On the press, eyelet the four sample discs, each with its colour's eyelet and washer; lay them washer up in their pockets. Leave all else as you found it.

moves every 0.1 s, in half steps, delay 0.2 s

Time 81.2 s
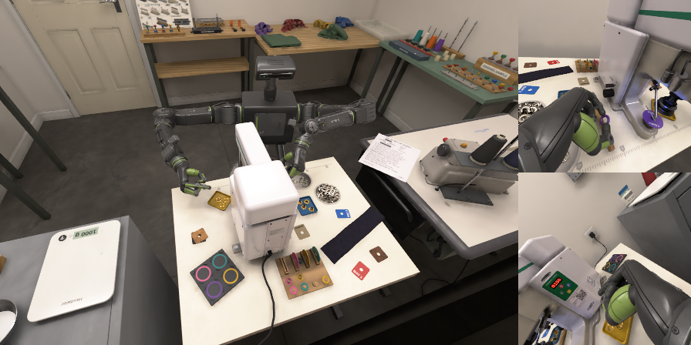C547 R461660382595517474474500403000t521544580i517548625m506544574r490540566l478539560e392664487 L524667407430568479473502596007t517470607i518439608m506457570r490459562l478460557e621636475

L434500501497498507500
L449502494
L464502492
L482502494
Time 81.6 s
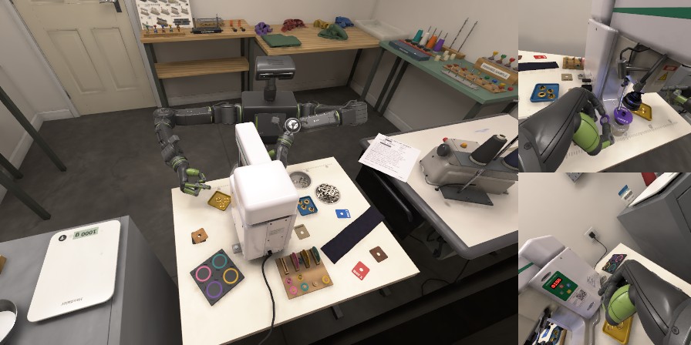C547 R461660382595517474474500403000t521544580i517548625m506544574r490540566l478539560e392664487 L507667409426563476471503596007t518470607i518439608m506457570r490459562l478460557e609634468

hold
hold
hold
L489496490
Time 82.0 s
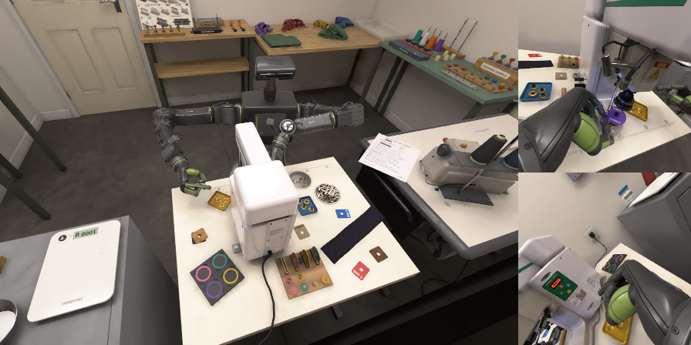C547 R461660382595517474474500403000t521544580i517548625m506544574r490540566l478539560e392664487 L503668407426563476471503596007t518470607i518439608m506457570r490459562l478460557e604634465

L476494480e468492490
L471496476
L473498479
L482504486
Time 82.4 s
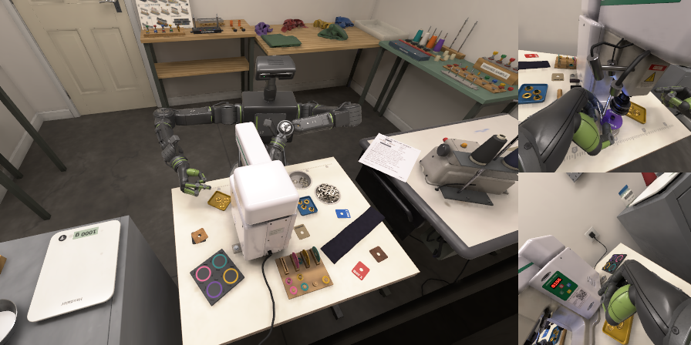C547 R461660382595517474474500403000t521544580i517548625m506544574r490540566l478539560e392664487 L500667404426563476471503596007t518470607i518439608m506457570r490459562l478460557e601634464

L491504494
L497504499
L498504501500498500500
L498502501
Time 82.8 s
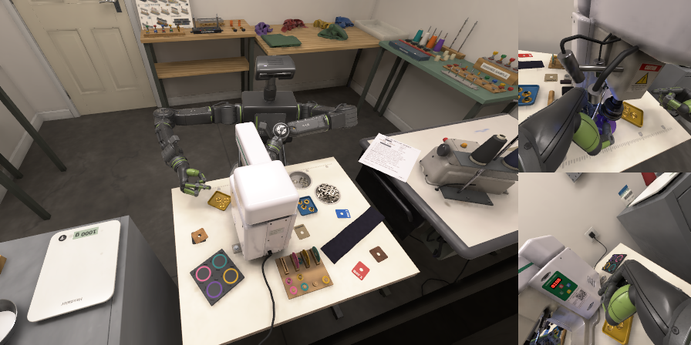C547 R461660382595517474474500403000t521544580i517548625m506544574r490540566l478539560e392664487 L496668401426563476471503596007t518470607i518439608m506457570r490459562l478460557e597634461

L498500501
hold
hold
Li500501500
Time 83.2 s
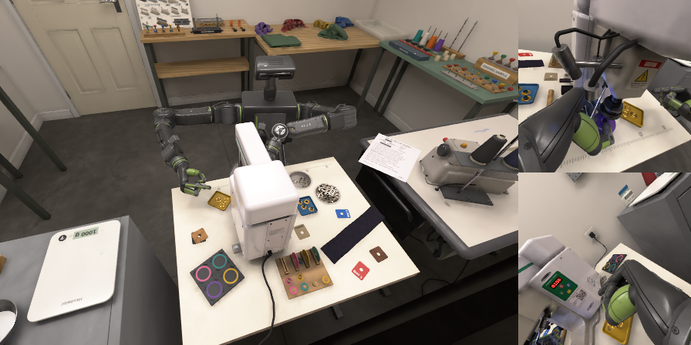C547 R461660382595517474474500403000t521544580i517548625m506544574r490540566l478539560e392664487 L495669401426563475470502595007t518470607i518439608m506457570r490459562l478460557e596635461

hold
Lt500501500i500499500
Lt500504500i500497500
Lt499506500i499495500
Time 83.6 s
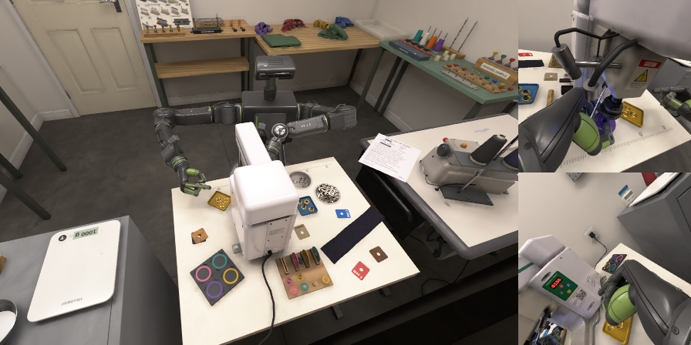C547 R461660382595517474474500403000t521544580i517548625m506544574r490540566l478539560e392664487 L495669401426563475470502595007t518470607i518439608m506457570r490459562l478460557e596635461

L500498500t499504500i499494500m500500502r500500502l500500501
Lm500500503l500500502
Lt500499500m500500503r500500502
L504496502m500500502r500500502
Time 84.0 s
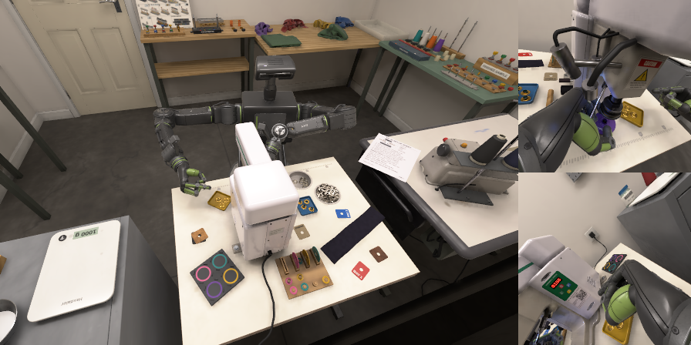C547 R461660382595517474474500403000t521544580i517548625m506544574r490540566l478539560e392664487 L495669401426563475470502595015t517475607i517433608m506457571r490459563l478460557e595635461

L509492504m500500502l501500501
L519486507
L536488513
L552492519l500501501e547496523
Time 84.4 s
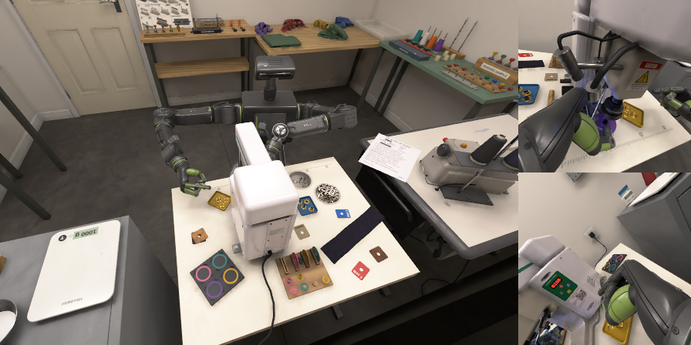C547 R461660382595517474474500403000t521544580i517548625m506544574r490540566l478539560e392664487 L496668401426563475470502595015t517474607i517432608m506457574r490459566l479460559e596635461

L561494523e556496529
L561494523e557500528
L548494517e544502522
L532498510e528502515
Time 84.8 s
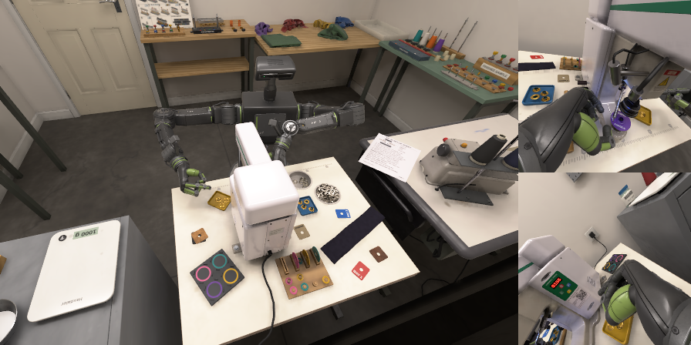C547 R461660382595517474474500403000t521544580i517548625m506544574r490540566l478539560e392664487 L507667406426563475470503595015t517474607i517432608m506457574r490459566l479461560e606634466

L516500507
L505498504
hold
hold
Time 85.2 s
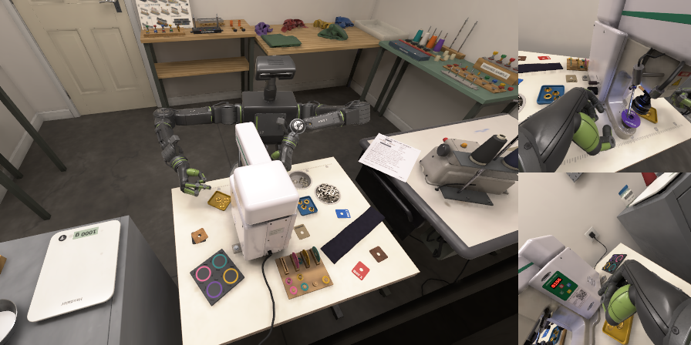C547 R461660382595517474474500403000t521544580i517548625m506544574r490540566l478539560e392664487 L513667408426563475470503595015t517474607i517432608m506457574r490460566l479461560e613634469

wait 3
Re499514498
Re498528497
hold
Re500520496
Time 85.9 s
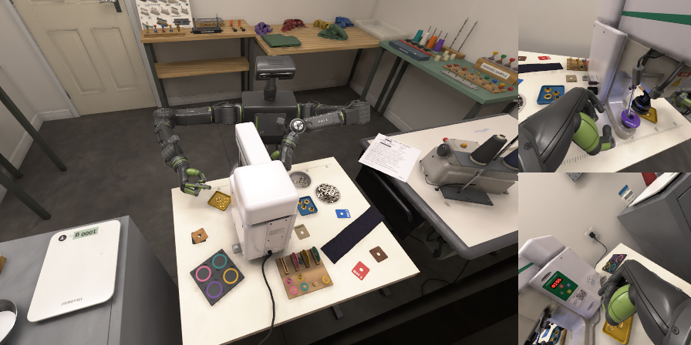C547 R461660382595517474474499403000t521544580i517548625m506544574r490540566l478539560e392665487 L513666408426563475470503595015t517474607i517432608m506457574r490460566l479461560e613634469

Re500522496
Re500524496
Re501522494 Le500498500
Re501524494 Le500498500
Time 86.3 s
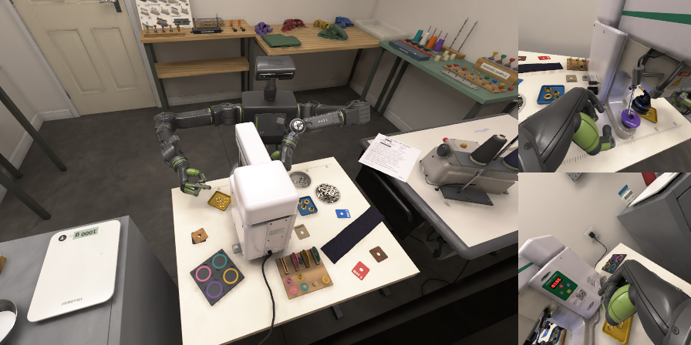C547 R461660382595517474474500403000t521544580i517548625m506544574r490540566l478539560e392670486 L513666408426563475470503595015t517474607i517432608m506457574r490459566l479461560e613634469

Re504522495
Re506524494
Re505526492 Le500500500
R503496501e506528491
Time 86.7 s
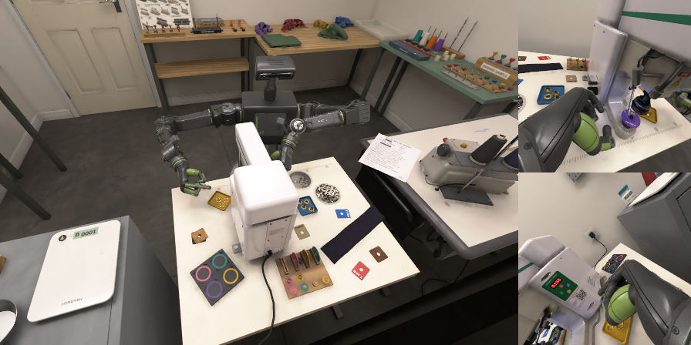C547 R461660382595517474474500403000t521544580i517548625m506544574r490540566l478539560e392675485 L513667408426563475470503595015t517474607i517432608m506457574r490459566l479461560e613634470

Re506526491
Re506528494
hold
hold
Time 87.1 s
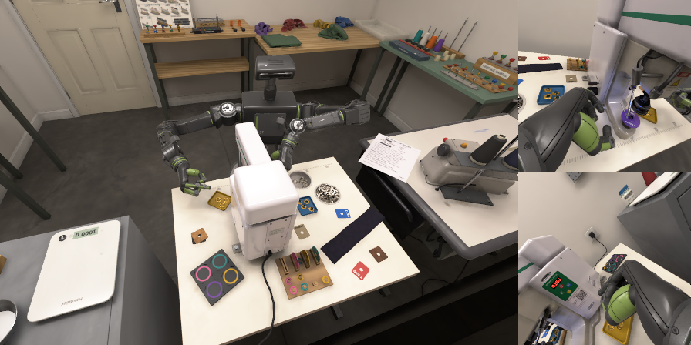C547 R461660382595517474474500403000t521544580i517548625m506544574r490540566l478539560e394680483 L513666408426563475470503595015t517474607i517432608m506457574r490459566l479461560e613634469

hold
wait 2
Lt501504506i499495508
Lt501515515i498482516
Lt500528517i498470515
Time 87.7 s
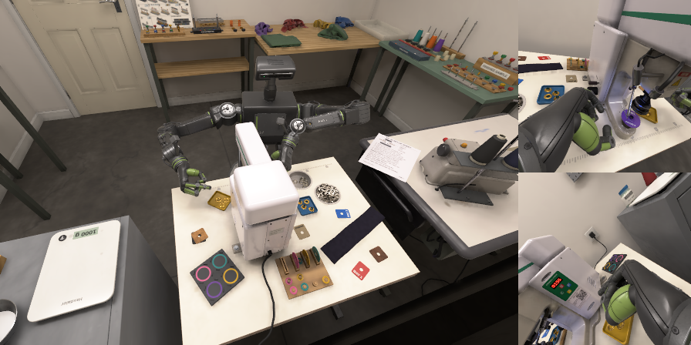C547 R461660382595517474474500403000t521544580i517548625m506544574r490540566l478539560e394682483 L513666408426563475470503595015t517474607i517432608m506457574r490459566l479461560e613634470

Lt500531510i500471506
Lt499522502
Lt498510499i501493499
Lt497505499
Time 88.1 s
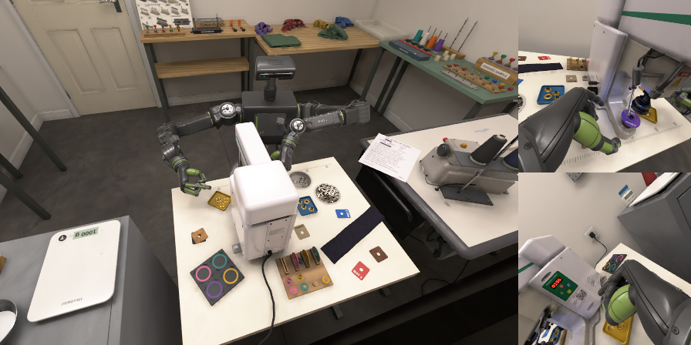C547 R461660382595517474474500403000t521544580i517548625m506544574r490540566l478539560e394682483 L513666408426563475470503595056t518500625i515402625m506457574r490459566l479461560e613634470

Li500499500
hold
R506496501501502502500 L504496502497500499500t500488501i500507502
R517492504501510502500 L509494506493500493500t500484502i499512502
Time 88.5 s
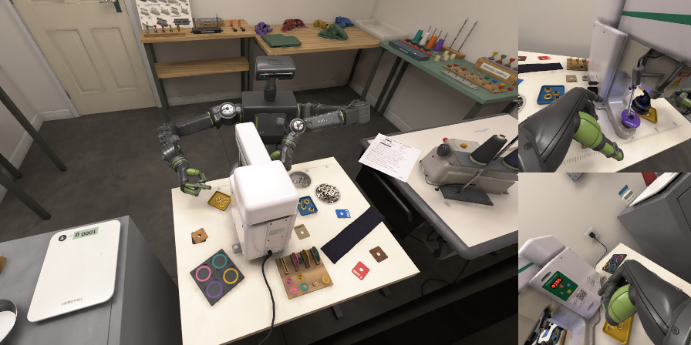C547 R461660382595517474474500403000t521544580i517548625m506544574r490540566l478539560e394682483 L513666408426563475470503595071t515512623i516394624m506457574r490459566l479461560e613634470

R529486508500516500500 L512492511488498489500t500486501i500512501
R540480511500522500500 L514488515483498485500t500489500i500512500
R544478510501528502500 L515490517481498481500t500490500i500510500
R550474509500532500500 L518488517479498478500t500488500i500511500
